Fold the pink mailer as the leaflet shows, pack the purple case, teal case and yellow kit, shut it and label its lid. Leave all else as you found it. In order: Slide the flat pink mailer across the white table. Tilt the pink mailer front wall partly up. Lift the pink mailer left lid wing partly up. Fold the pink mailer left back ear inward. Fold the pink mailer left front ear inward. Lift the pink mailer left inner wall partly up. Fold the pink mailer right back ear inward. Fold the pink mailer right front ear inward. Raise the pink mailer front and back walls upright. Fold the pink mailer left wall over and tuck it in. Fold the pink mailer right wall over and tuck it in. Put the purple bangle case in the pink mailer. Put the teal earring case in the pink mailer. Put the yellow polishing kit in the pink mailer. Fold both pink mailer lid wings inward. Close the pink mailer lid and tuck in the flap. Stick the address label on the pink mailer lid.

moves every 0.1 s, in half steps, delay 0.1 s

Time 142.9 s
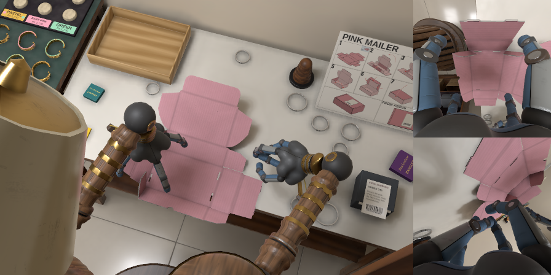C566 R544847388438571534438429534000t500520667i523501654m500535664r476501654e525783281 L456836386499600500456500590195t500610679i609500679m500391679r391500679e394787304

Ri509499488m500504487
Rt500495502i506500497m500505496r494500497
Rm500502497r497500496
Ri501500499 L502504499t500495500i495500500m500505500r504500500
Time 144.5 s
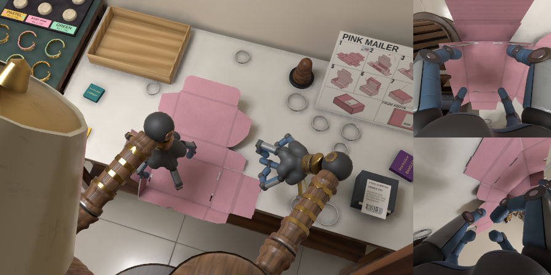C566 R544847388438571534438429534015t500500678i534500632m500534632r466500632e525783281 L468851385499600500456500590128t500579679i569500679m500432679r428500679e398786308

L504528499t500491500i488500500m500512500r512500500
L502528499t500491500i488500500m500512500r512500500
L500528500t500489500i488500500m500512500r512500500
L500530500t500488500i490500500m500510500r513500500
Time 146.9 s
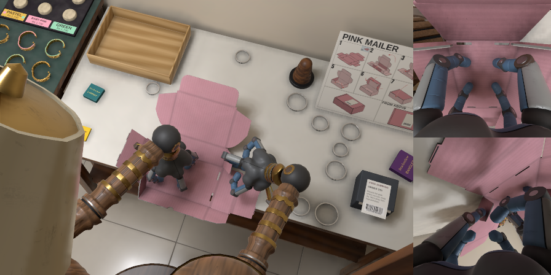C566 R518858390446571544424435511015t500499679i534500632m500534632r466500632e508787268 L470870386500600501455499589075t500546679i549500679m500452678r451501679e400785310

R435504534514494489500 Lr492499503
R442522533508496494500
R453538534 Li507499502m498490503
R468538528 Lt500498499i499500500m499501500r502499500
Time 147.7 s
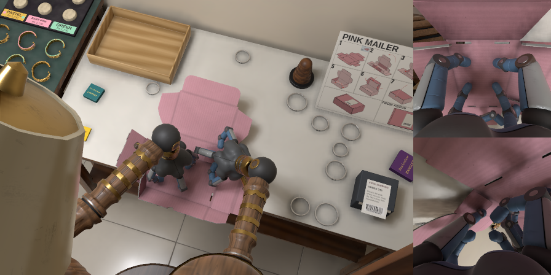C566 R502864401449571548419441501013t500502678i534500632m500534632r466500632e507786271 L471870387500600500456500590068t500544677i541500676m500456677r458500677e400785310

Rt500498501 Lt500495500i496500500m500506499r505500499
Lt500502502i505500503m500496502r495500502
R500498500t500500499 Lt500511505i517500506m500483506r483500506
Rt500499500 Lt500513505i517500505m500481506
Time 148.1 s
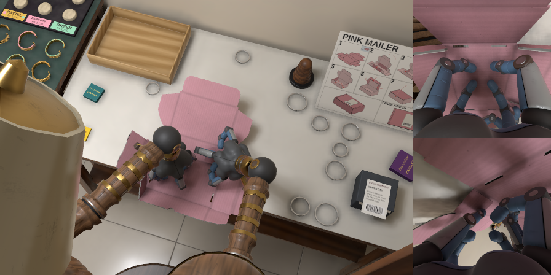C566 R503864401449571549419441501014t500501678i534500632m500534632r466500632e507786271 L470871387499600502456498590053t500539675i534500675m500467674r465500675e400785310

Lt500514505i519500505m500479506r484499505
R500500500t500498501 Lt500514504i517500504m500480505r485499504
Lt500513504i516499504m500481505r485499504
Rt500498501 L498500501500500500500t500512504i514499504m500482505r486499504
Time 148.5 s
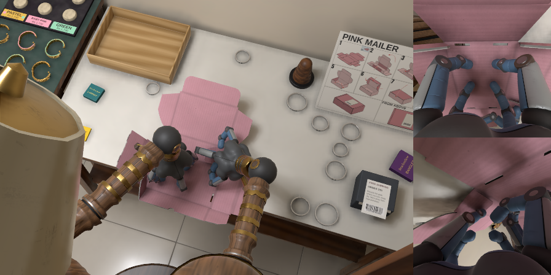C566 R503864401449571549419441501014t500500678i534500632m500534632r466500632e508786271 L471870386500600501456499590071t500546678i546500677m500456677r456500677e400785310

Rt500498501 Lt500511504i513499504m500483505r487499504
Lt500502500i507500502
R498498497t500499501 Lt500494498i504501501m499491502r498500500
L498508494t500493498i502501501m499493502r500501500
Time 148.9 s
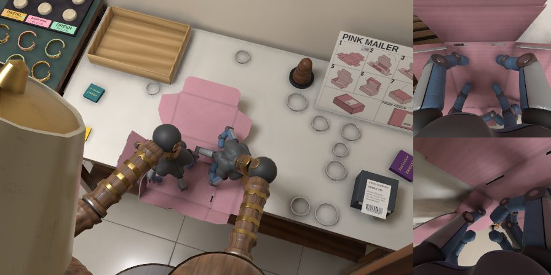C566 R503864401449571549419441501016t500499679i534500632m500534632r466500632e507786271 L471869387500600501456499590089t500555681i555499680m501447680r446499681e400785310

Lt500494498i500501500m499495501r502501499
L498510494i499501500m499496501r503501499
L495520491500500500500i497501500m499497501r504500499
Rt500501500 L494524489i496500500m499498501r504500499
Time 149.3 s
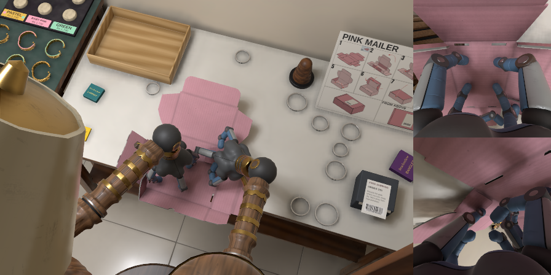C566 R503864401449571549419441501015t500499679i534500632m500534632r466500632e507786271 L471869387500600500456500590081t500548679i554501680m500447680r447500680e400785310

L500498500i495500500m499499501r505499499
Li494499500m500499501r506499499
Rt500501499 L500500503m501502500
Rt500502498 Lm501505499r501500500
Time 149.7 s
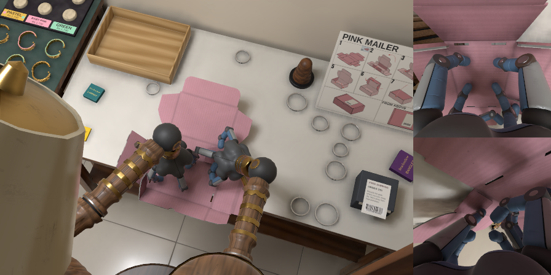C566 R503864401449571549419441501014t500501679i534500632m500534632r466500632e507786271 L471869387500600500456500590081t500548679i549501680m499447680r452500679e401785311

Rt500501499 Lm501505499
Rt500498501 Lm501505499
Rt500496502 Lm501504499
hold
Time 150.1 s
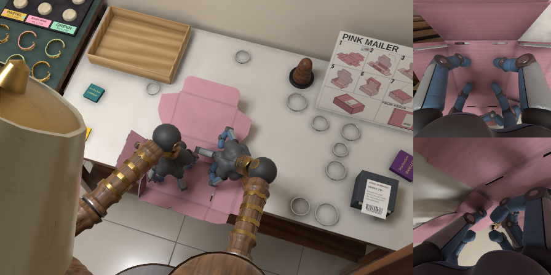C566 R503864401449571549419441501014t500501678i534500632m500534632r466500632e507786271 L471869387500600500456500590076t500548679i548500679m500452679r452500679e400785310

Lm500500499
Rt500498501 Li500500499m500499500
hold
R505496493
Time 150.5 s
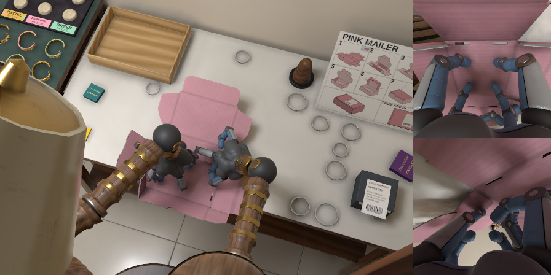C566 R503864401449571549419441501015t500499679i534500632m500534632r466500632e507786271 L471869387500600501456499590076t500548679i547500679m500452679r452500679e400785310

R534480476
R565466459498502501500
R574476455489506511500t500500501
R568496457479508519500t500501500
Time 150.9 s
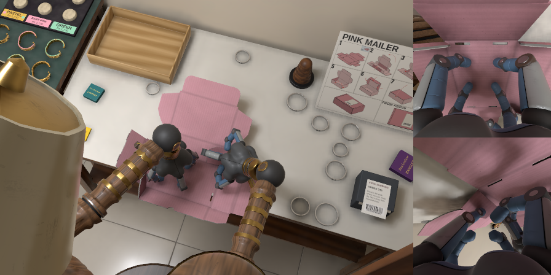C566 R512860395449571548420440503016t500498679i534500632m500534632r466500632e507787268 L471869387500600501456499590076t500548679i548500678m500452679r452500679e400785310

R556504445473510521500t500502499
R544504427472512519500
R534504407474510518500
R525504396477508516500
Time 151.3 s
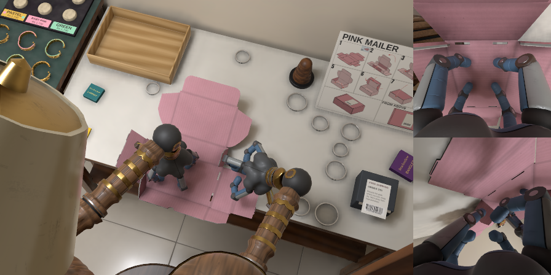C566 R525860379441571539432430524014t500500679i534500632m500534632r466500632e508787267 L471869387500600501456499590076t500548679i548500678m500452679r452500679e400785310

R507512393481506512500 L498498497
R490520393486504508500
R477528396
R469532400
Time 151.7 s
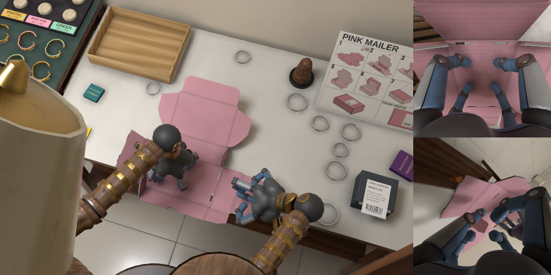C566 R525864358438570535438429533014t500500679i534500632m500534632r466500632e499787257 L471869386500600501456499590076t500548679i548500678m500452679r452500679e400785310

R460530407
R455526421
R448514460
R449500500
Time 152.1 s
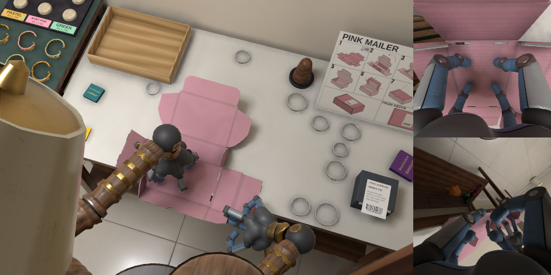C566 R516870340438570534438429533014t500500679i534500632m500534632r466500632e488785247 L471869387500600501456499590076t500548679i548500678m500452679r452500679e400785310

R474484525
R503470533
R513466539
R505468542
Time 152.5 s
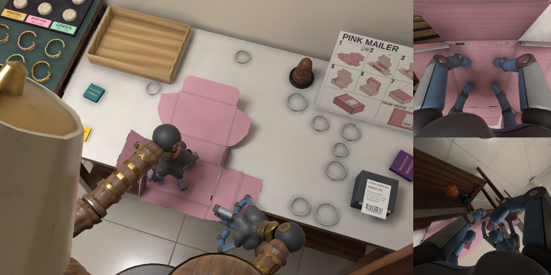C566 R513865347438571534438429533015t500499679i534500632m500534632r466500632e490786248 L471869387500600501456499590075t500548679i548500678m500453678r452500679e400785310

R489466541500500500500
R473466537e499500511
R450470527
R434478516t500502499
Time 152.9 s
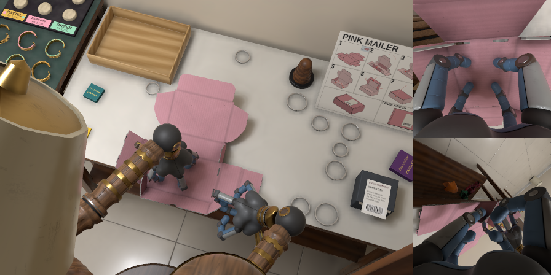C566 R509859354438571533438430534016t500499679i534500632m500534632r466500632e490786250 L471869387500600501456499590075t500548679i548500678m500453678r452500679e400785310

R425492511 Lm499498501
R427508507
R432528498 Lm499498501
R443538489t500501499
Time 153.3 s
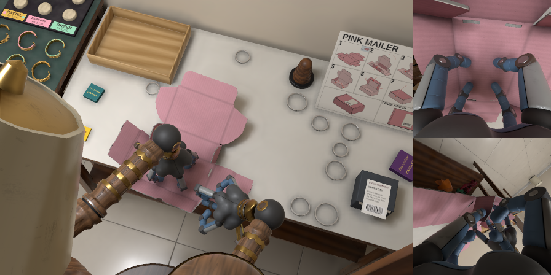C566 R492860357438571533437430534014t500501679i534500632m500534632r466500632e485785245 L471869387500600501456499590076t500548679i548500678m500452679r452500679e400785310

R466528489t500500499 Lm500501500
Rt500499500
Rt500499501
hold
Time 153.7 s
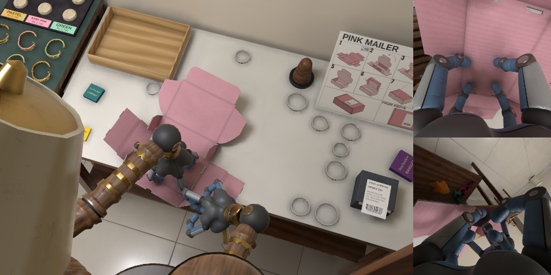C566 R488864355438571534438429533015t500500678i534500632m500534632r466500632e484784244 L471869387500600501456499590076t500548679i548500678m500452679r452500679e400785310

hold
hold
hold
Re509502498
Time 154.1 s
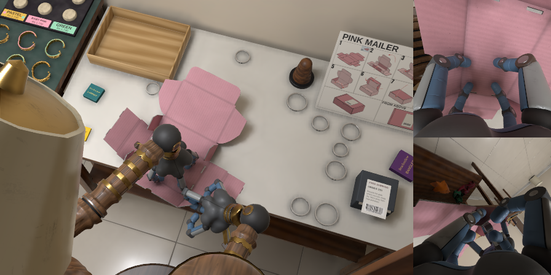C566 R488864355438571534438429534015t500500679i534500632m500534632r466500632e484784244 L471869387500600501456499590076t500548679i548500678m500453679r452500679e400785310

hold
Re516502495
hold
R477494513500508500500e515500483
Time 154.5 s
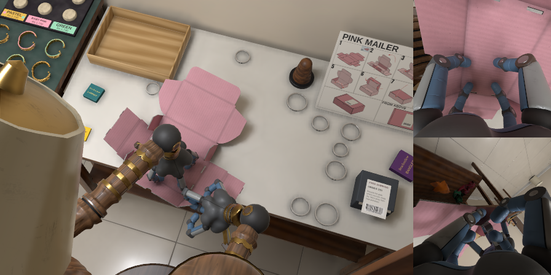C566 R488864355438571534438429533015t500500679i534500632m500534632r466500632e486785242 L471869387500600501456499590076t500548679i548500678m500453679r452500679e400785310

R448488534500522500500e506496472
R441482539500528500500
R464478528502526499500
R516488513503508510500e513504507 L499498498500508500500i500499501m500499500
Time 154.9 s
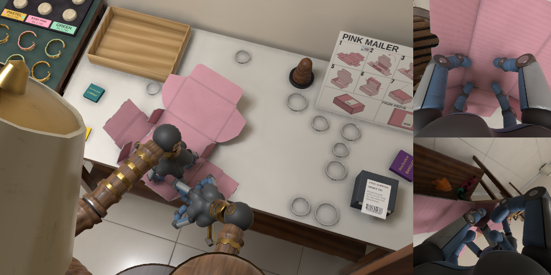C566 R479861363445571543444430544016t500498680i534500632m500534632r466500632e485783237 L471869387500600501456499590074t500548679i547501678m500454679r452500679e400785310

R574504497505484526500 L500498497500518500500
R610502497508470532500t500502498 L502500499500524500500i501499501
R615488506508470527500t500501499 L503498500500526500500
R600472513506480511500 L500490500500520500500
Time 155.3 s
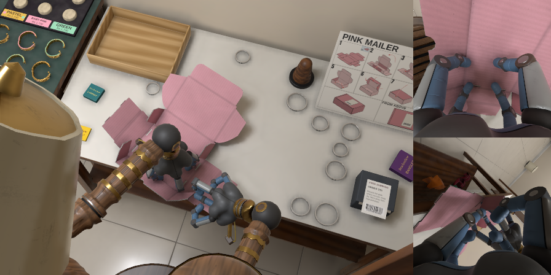C566 R500859364425556536453417531014t500500678i534500632m500534632r466500632e498787253 L471869387500600500473500596076t500548679i548500679m500452679r452500679e400785311

R580458514502494493500 L498482497
R549448517497504480500 L480480510
R517440528495508471500 L458486533
R500454526496508475500 L444494552
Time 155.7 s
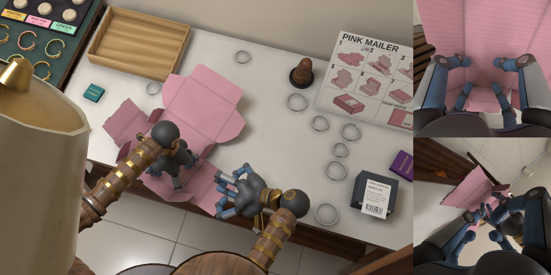C566 R510848369436567536442426534014t500500678i534500632m500534632r466500632e500787256 L465866392500600500475500597076t500548679i548500679m500452679r452500679e400785311

R496478514499504488500 L441502557
L457510542
L481520518
R500500497500500500500 L497522500
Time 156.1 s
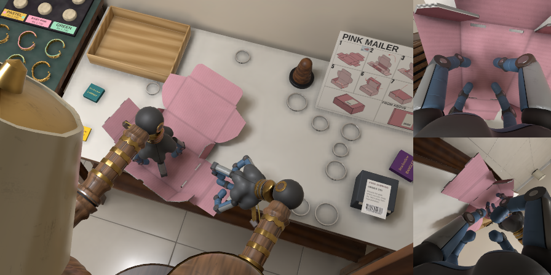C566 R510847370438569537440428535014t500500678i534500632m500534632r466500632e500787255 L458869399500600500475500597076t500548679i548500679m500452679r452500679e399785314

L499518496
L500514497
L499518498
L498520497i499500500
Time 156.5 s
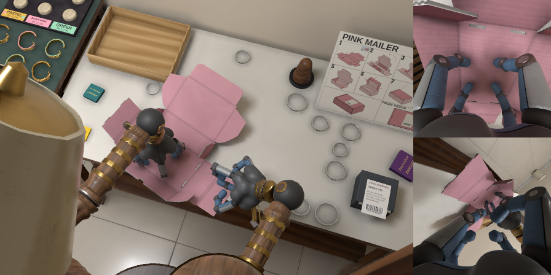C566 R509847369438569537440428535014t500500678i534500632m500534632r466500632e500787255 L458870399500600500475500597076t500548678i548500679m500452678r453500678e400785314

L498520497
hold
Lr499500501
hold
L498516497t500500501i498501501
L498514497m499501501r499500502
R505500496 L503512490502498499500t500501501
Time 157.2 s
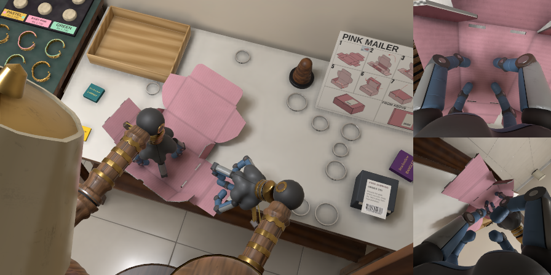C566 R510847370438569537440428535014t500500678i534500632m500534632r466500632e500787255 L458870399500600500475500597076t500547679i549499678m500452678r453500678e400785315

R513504490500498500500 L510512480502494499500m499501501r499501502
R520506487 L518512471500488500500
R525508483500498500500 L523514461500484500500r497499501
R530512479499496498500 L527512456500484500500
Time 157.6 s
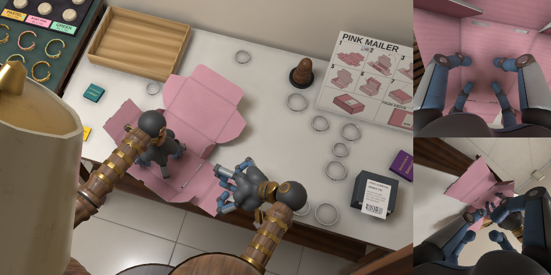C566 R513848368438569536440428535014t500500678i534500632m500534632r466500632e501787256 L461870396500600501468499595074t500548679i547503679m501455678r455502679e400785312

R533512477 L530512451500482500500t500499500i500497501m498496502r495497502
R534512478499496498500 L532512450499480498500i501496501m498495502r494496502
R534514478 L530512451499480498500m498494502
R534512481499496498500 L528514455500482500500i502496501m499493501r494496501
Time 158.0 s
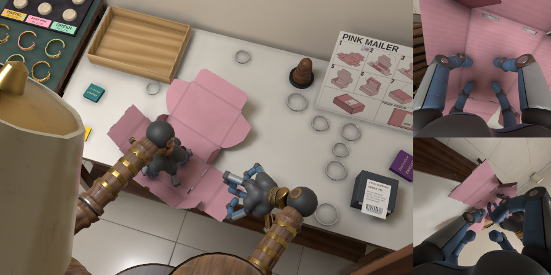C566 R520852363437570534438429533014t500500678i534500632m500534632r466500632e502787258 L468870388500600501456499590072t500548679i545502678m500456679r454502679e399786309

R531510481 L528514455500484500500i503496501r495496501
R526510482500498500500 L523514459498484501500i504496501m499492502r495496501
R522508485500498500500 L520514464498486501500i504495501m499493502
R513504490 L513514474499492498500t500500499i505496501m499493502
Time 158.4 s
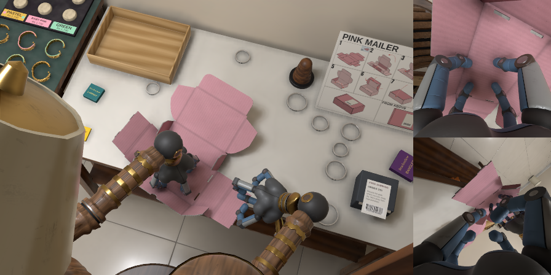C566 R527854359437570533438429532014t500500678i534500632m500534632r466500632e504787259 L473870381500600501445499583074t500547679i546500678m500454678r452500679e399786308

R505502496 L505514483
Li505497502m499493502
L498512491498500501500i505498502r498499501
R499498498 Lm500492502
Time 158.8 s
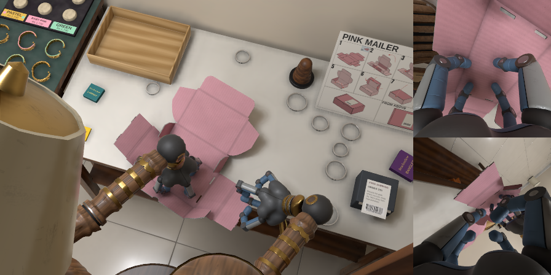C566 R528855359437570532437429532014t500500678i534500632m500534632r466500632e504787260 L475870379501600501443500582075t500547678i546499678m499453678r451499679e399786307

Li506498502
Lm500493502
Lr499499501
Li507498503m500494503
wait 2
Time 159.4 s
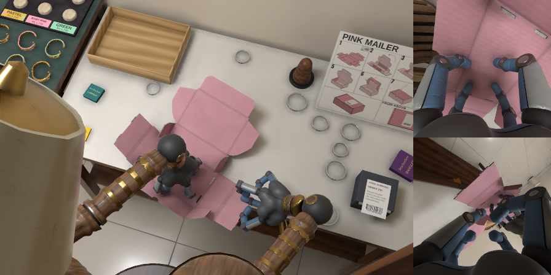C566 R528855358437570532437429532014t500500678i534500632m500534632r466500632e504787259 L475870379501600500443500582076t500547678i546500679m500452679r451500679e399786308

R476506473500510497500e480498452 L490498503501516502500i507498502r499499501
R454512448500522497500 L482484516501532502500
R441514432500528500500 L475484533501538502500i504500501m501496501r501500500
R440512433501528502500 L469490542500538500500i497502499m501503499r502501499
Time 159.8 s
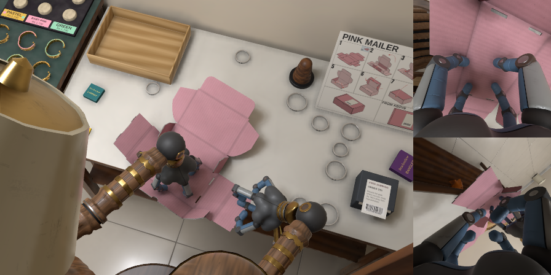C566 R523857352441571538440430539014t500500678i534500632m500534632r466500632e496786244 L473868382500600500456500590081t500547678i552498681m499447681r450499680e399786308

R440514437501528502500 L469502548500536500500m501505498
R440518443501526502500e444470404 L472510545500534500500i495502498
R433534456502516499500e468472421 L482520529500520500500m500503499
R426544474e482480448 L493528511502506499500m500502499
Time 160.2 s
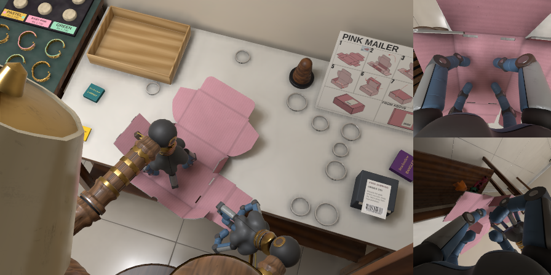C566 R510860339449571549449429550014t500500678i534500632m500534632r466500632e484780224 L467869392500600500481500598077t500547678i549500679m500451680r452500679e401785313

R429536497 L499520498
R441518516 L498520497503500500500t500500501
R472498529 Lt500500501
R499484534 Lm499503501r499501501
